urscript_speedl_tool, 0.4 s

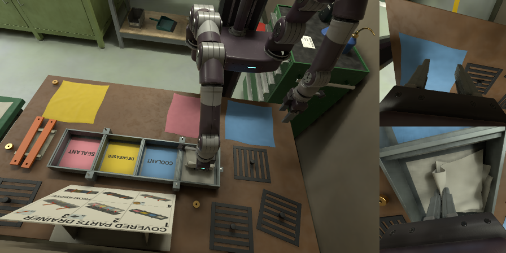R 107 779 287, 0 100 0, 9 0 100, 7. L 482 667 501, -1 100 0, -8 0 -100, 56. Base. Camera 812, 7 85 53, 100 -8 0

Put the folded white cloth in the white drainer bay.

speedl(in_tool([-0.001, -0.013, 0.000, 0.06, 0.00, 0.00]), a=5) # right
rq_move(241) # right
speedl(in_tool([0.000, 0.000, 0.000, 0.00, 0.00, 0.00]), a=5) # left
rq_move(103) # left
set_base([0.000, 0.000, 0.000])
